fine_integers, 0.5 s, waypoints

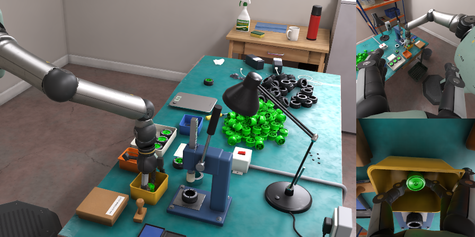R 505 -581 28, 6 -5 -100, 67 75 0, 30, tips 0 -24 145, 23 94 136, 0 23 147, -23 93 137. L 414 69 615, -3 -87 -49, -99 7 -7, 126, tips 0 76 145, 23 -74 147, 0 -74 147, -23 -74 147. Camera 13 -1710 987, 41 78 -48, 89 -45 4
50525,-58079,2845,10918,28652,-413,2964,0,-2432,14503,2303,9412,13631,0,2302,14656,-2303,9284,13717,41432,6891,61479,14884,-16688,9442,12610,0,7575,14485,2303,-7410,14652,0,-7410,14652,-2303,-7410,14652

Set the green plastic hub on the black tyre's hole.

50530,-58074,6845,10847,28529,-477,1583,0,-1897,14390,2303,9010,13862,0,1456,14481,-2303,8962,13927,41391,6880,61474,14873,-16695,9456,12610,0,7575,14485,2303,-7410,14652,0,-7410,14652,-2303,-7410,14652
